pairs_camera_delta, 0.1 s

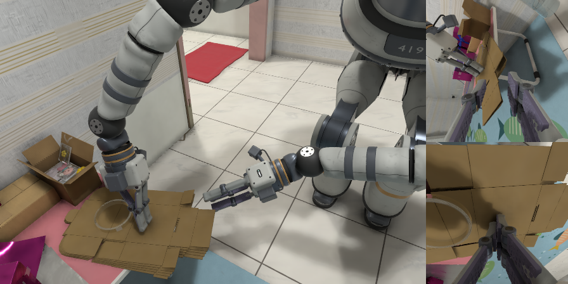R -156 172 631, 22 92 32, 95 -12 -28, 0. L 4 131 666, -91 38 17, 34 43 84, 36. Camera 817, -7 -77 -63

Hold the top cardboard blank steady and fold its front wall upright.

R: position x=+0 y=+3 z=+3 rotation rx=-0.1 ry=-0.2 rz=+0.2 | L: position x=-1 y=+0 z=-4 rotation rx=+0.0 ry=+0.0 rz=-0.1
